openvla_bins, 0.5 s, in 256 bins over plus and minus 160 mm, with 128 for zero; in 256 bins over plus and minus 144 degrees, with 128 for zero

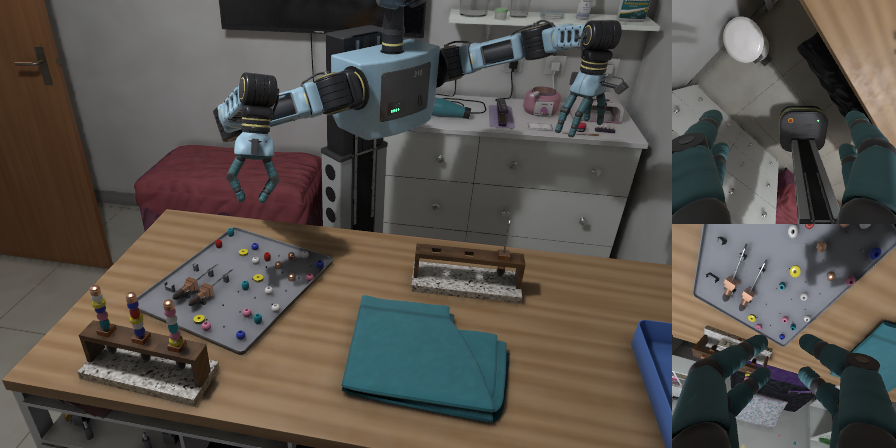R -180 -62 1188, -8 98 19, 99 6 15, 28, tips 19 -23 131, 19 22 131, -19 23 131, -19 -22 131. L 625 -256 1415, 0 85 52, -78 33 -53, 112, tips 19 66 131, 19 -66 131, -19 -66 131, -19 66 131. Base. Camera 1657, 0 -85 -52

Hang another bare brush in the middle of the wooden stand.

41 159 142 134 151 135 65 128 128 128 128 128 128 128 128 128 128 128 128 128 128 128 128 128 128 255 128 128 128 128 128 128 128 128 128 128 128 128 128 128 128
